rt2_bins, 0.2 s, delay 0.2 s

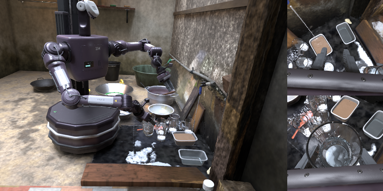R 474 188 277, 4 70 -71, 100 -7 0, 80. L 485 390 462, 58 16 -80, 21 -98 -4, 36. Camera 1195 -700 895, -62 70 -36, 74 68 6

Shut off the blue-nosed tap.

0 127 123 118 128 128 110 93 138 144 139 128 124 156 182
